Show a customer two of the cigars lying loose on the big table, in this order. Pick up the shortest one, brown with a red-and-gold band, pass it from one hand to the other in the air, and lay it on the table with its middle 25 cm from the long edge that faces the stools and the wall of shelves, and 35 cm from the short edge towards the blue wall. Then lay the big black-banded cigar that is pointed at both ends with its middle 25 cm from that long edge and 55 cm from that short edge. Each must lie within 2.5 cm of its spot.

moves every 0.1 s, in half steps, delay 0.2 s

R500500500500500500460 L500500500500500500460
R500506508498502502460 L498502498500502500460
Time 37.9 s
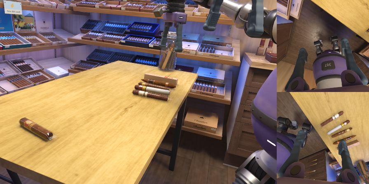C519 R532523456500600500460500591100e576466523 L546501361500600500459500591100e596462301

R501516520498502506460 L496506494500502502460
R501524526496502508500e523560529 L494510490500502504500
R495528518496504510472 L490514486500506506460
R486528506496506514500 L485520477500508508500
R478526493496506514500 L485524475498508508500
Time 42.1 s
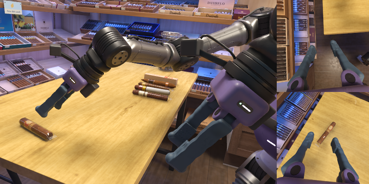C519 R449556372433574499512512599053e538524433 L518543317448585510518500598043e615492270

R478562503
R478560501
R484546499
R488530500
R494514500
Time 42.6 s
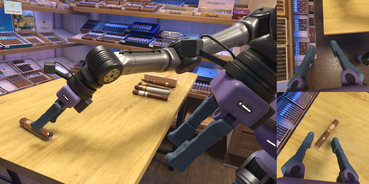C519 R445568373433574499511512599053e540525428 L518543317448585510518500598043e615492270

hold
hold
R500500502500500500464
hold
hold
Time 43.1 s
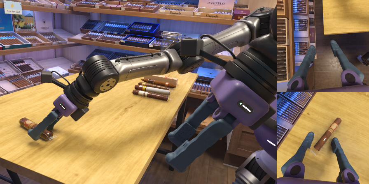C519 R443572373432574499511512599053e541524425 L518543317448585510518500598043e615492270

hold
hold
hold
R502500498
R518496495
R540494491500502500500
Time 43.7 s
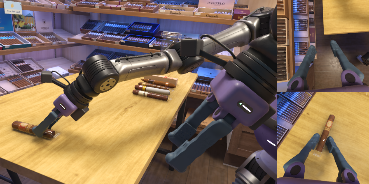C519 R443572373433574499511512599022e541524426 L518543317448585510518500598043e615492270

R564494486500504500500
R583496483500504500500e509540538
R591498481500504500500e511536532
R595500479500504498500
R597502477500504498500
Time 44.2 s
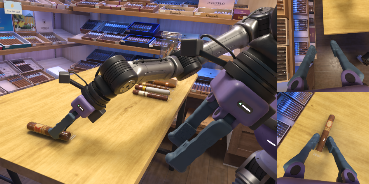C519 R459571369432573500513513598022e543534436 L518543317448585510518500598043e615492270

R593502477500504500500
R579504481502504500500
R562506486502504498500
R546506488
R530506491500502500500
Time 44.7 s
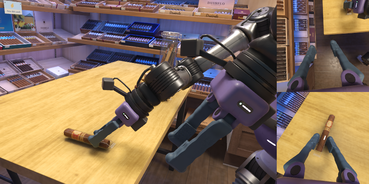C519 R482571365432573502516512598022e547542438 L518543317448585510518500598043e615492270

R514502496
hold
hold
hold
hold
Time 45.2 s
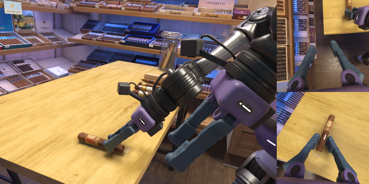C519 R489572363433574503518512598022e550544437 L518543317448585510518500598043e615492270

hold
R500500498
hold
hold
hold
R500500500500500500513
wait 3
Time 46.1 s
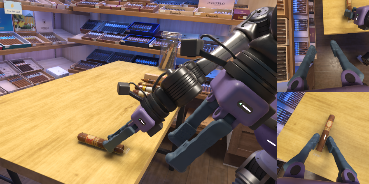C519 R489572363433574503518512598022e550544436 L518543317448585510518500598043e615492270

R504488500
R512468500e490490504
R516448503498502496500e486484502
R514436508494504488500e486480498
R505434516493508480511e484476495 L494504514500502502500
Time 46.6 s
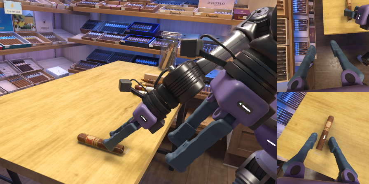C519 R490569363433574503518512598035e549543437 L518544317448585510518500598043e615492270

R495438522489512472500e482472493 L481512537500504504500
R489446526487512468500 L468520561502508506500
R485450528487512466500 L457524581504510508500
R485454528487514466500 L453526591504512510500
R483458527487514468500 L453528595504512512500
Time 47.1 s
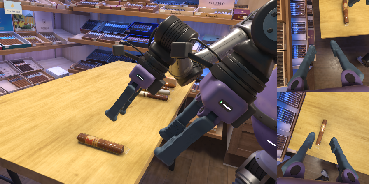C519 R491552367450586501528516595046e544536436 L514546325446583512522500598043e610494273

R483460527487512468500 L453528595504512512500
R483458525487512468500 L453528595502512512500
R481458525487514468500e478450495 L457526585502512510500
R481460525487514468500e474440509 L466520567502510508500
R485464524489512470500e473438517 L477512543502506506500
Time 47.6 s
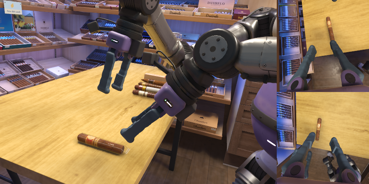C519 R486539375480598494545515588046e540526433 L500554350440577521533500595043e596501290

R487470520491510476500e479446517
R492480512494506486500 L498500502
R496490506
hold
R500500500500500500500
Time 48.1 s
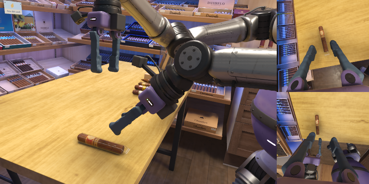C519 R482530381503599486557510582046e534512436 L495557360438575525537500593043e592504298

hold
L496514502500498500500
L486540508500494500500
L480556511500492500500
L480558509
L484550505
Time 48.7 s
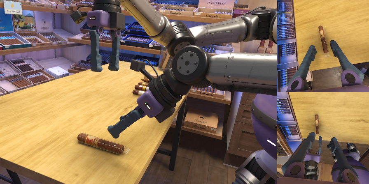C519 R482530381504599486557510582046e534512435 L493562362437575523535500594043e591508303

L486540504
L492524504
L496510502
L500502500
hold
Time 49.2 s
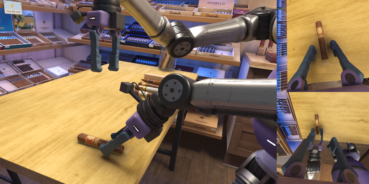C519 R482530381504599486557510582046e534512435 L489573363437574522533500594043e590513308

L500500500500500500474
hold
hold
hold
hold
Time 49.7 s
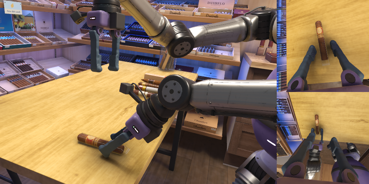C519 R482530381504599486557510582046e534512435 L489573363437574522533500594039e590513309

hold
R500502500 L504488498
R500506498e500500508 L510470496
R500510498e498500508 L514454496502502504500
R500510500e498500510 L518444503502508508500
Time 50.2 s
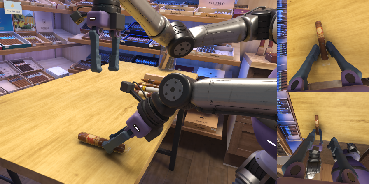C519 R482531381504599485557510582046e534512435 L490571363437574522533500594021e590513308

R500512500e498500510 L516448511502514514500
R500514500e500504508 L509456518501520520500
R500516498e500502510 L507466522503524522500
R500514498e498500510 L505472522505524524500
R500510500e500502508 L503480522503522522500
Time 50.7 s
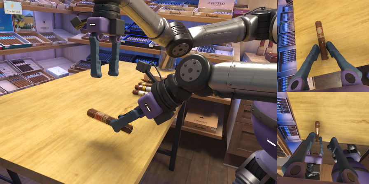C519 R482534380504599486557510582046e533513438 L494558365431566531544504590021e592508299

R500508500 L501484518501518516500e504498492
R500506500 L502490512502510510500e500488496
hold
L500500500
hold
